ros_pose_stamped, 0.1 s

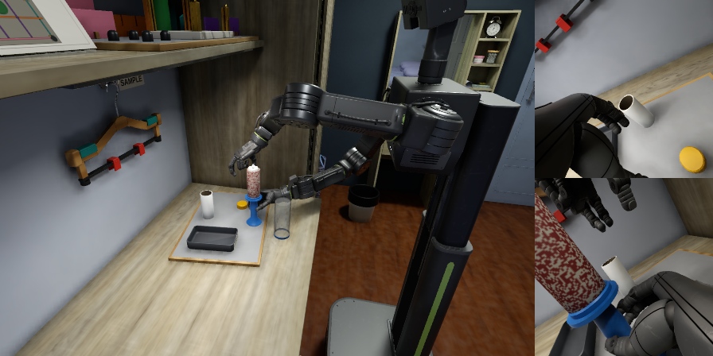R 541 94 76, 40 88 -26, 91 -42 0, 18, tips 12 21 105, 19 52 105, 5 52 105, -9 36 47, -18 35 43. L 593 37 180, 1 0 -100, -87 -49 -1, 58, tips 12 -4 105, 20 -74 105, 6 -74 105, -8 -34 53, -18 -33 48. Base. Camera 292 941 634, 21 -87 -45, -97 -23 1
right_pose: {position: {x: 0.5410, y: 0.0939, z: 0.0763}, orientation: {x: -0.669, y: -0.427, z: -0.512, w: 0.329}}
right_gripper: {position: 0.0181}
right_thumb: {thumb_x: 0.0119, thumb_y: 0.0214, thumb_z: 0.1045}
right_index: {index_x: 0.0194, index_y: 0.0517, index_z: 0.1053}
right_middle: {middle_x: 0.0046, middle_y: 0.0524, middle_z: 0.1048}
right_ring: {ring_x: -0.0088, ring_y: 0.0359, ring_z: 0.0469}
right_little: {little_x: -0.0184, little_y: 0.0349, little_z: 0.0425}
left_pose: {position: {x: 0.5927, y: 0.0365, z: 0.1799}, orientation: {x: -0.864, y: 0.503, z: -0.004, w: 0.000}}
left_gripper: {position: 0.0579}
left_thumb: {thumb_x: 0.0124, thumb_y: -0.0038, thumb_z: 0.1045}
left_index: {index_x: 0.0201, index_y: -0.0743, index_z: 0.1053}
left_middle: {middle_x: 0.0057, middle_y: -0.0742, middle_z: 0.1052}
left_ring: {ring_x: -0.0083, ring_y: -0.0339, ring_z: 0.0535}
left_little: {little_x: -0.0184, little_y: -0.0333, little_z: 0.0485}
base: {forward: 0.0000, left: 0.0000, turn_left: 0.000}

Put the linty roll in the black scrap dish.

right_pose: {position: {x: 0.5411, y: 0.0939, z: 0.0745}, orientation: {x: -0.669, y: -0.428, z: -0.512, w: 0.326}}
right_gripper: {position: 0.0031}
right_thumb: {thumb_x: 0.0095, thumb_y: 0.0486, thumb_z: 0.0945}
right_index: {index_x: 0.0170, index_y: 0.0363, index_z: 0.0996}
right_middle: {middle_x: 0.0043, middle_y: 0.0405, middle_z: 0.0994}
right_ring: {ring_x: -0.0090, ring_y: 0.0361, ring_z: 0.0468}
right_little: {little_x: -0.0181, little_y: 0.0349, little_z: 0.0425}
left_pose: {position: {x: 0.5678, y: 0.0673, z: 0.2352}, orientation: {x: -0.853, y: 0.521, z: 0.002, w: 0.000}}
left_gripper: {position: 0.0584}
left_thumb: {thumb_x: 0.0128, thumb_y: -0.0033, thumb_z: 0.1045}
left_index: {index_x: 0.0200, index_y: -0.0744, index_z: 0.1053}
left_middle: {middle_x: 0.0056, middle_y: -0.0744, middle_z: 0.1052}
left_ring: {ring_x: -0.0083, ring_y: -0.0340, ring_z: 0.0549}
left_little: {little_x: -0.0182, little_y: -0.0333, little_z: 0.0485}
